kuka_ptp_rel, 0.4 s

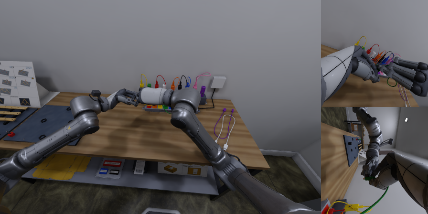R joints 36 10 -35 128 37 -61 -46, 566 128 220, 73 48 -49, -33 87 35, 0, tips 16 37 135, 19 58 135, 7 49 68, -11 47 60. L joints 18 56 -25 135 44 -36 97, 569 140 196, 8 -94 -34, -100 -9 0, 0, tips 18 -43 122, 20 -55 121, 7 -47 73, -11 -44 65. Torso joints 650. Base. Head 4 42. Camera 138 8 555, 74 5 -67, 7 -100 0

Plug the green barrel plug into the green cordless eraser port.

R: GRIP(0.0)
L: PTP_REL {A1 -1.42, A2 5.26, A3 2.46, A4 0.12, A5 5.30, A6 3.52, A7 -1.37}
L: GRIP(13.5)
L: SET_thumb({thumb_x -3.2, thumb_y 19.0, thumb_z 2.0})
L: SET_index({index_x -2.6, index_y -17.8, index_z 2.3})
L: SET_middle({middle_x 0.1, middle_y 0.2, middle_z 2.7})
L: SET_ring({ring_x 0.0, ring_y 1.4, ring_z 6.2})
